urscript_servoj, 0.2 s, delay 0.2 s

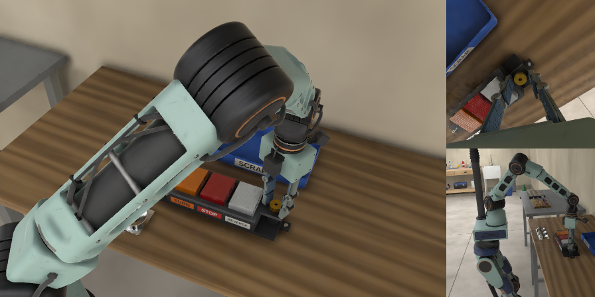R joints 56 42 39 101 -33 49 -155, 478 -227 935, 1 1 -100, -44 -90 -2, 38. Torso joints 396. Base. Camera -139 -317 1660, 69 25 -68, 38 -93 4
servoj([0.9860, 0.7295, 0.6887, 1.7697, -0.5776, 0.8499, -2.7123])
rq_move(185)
set_torso([0.396])
set_base([0.000, 0.000, 0.0000])

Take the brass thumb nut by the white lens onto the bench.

servoj([0.8389, 0.6683, 0.4837, 1.7689, -0.3946, 0.7998, -1.9881])
set_base([0.000, 0.000, 0.0003])
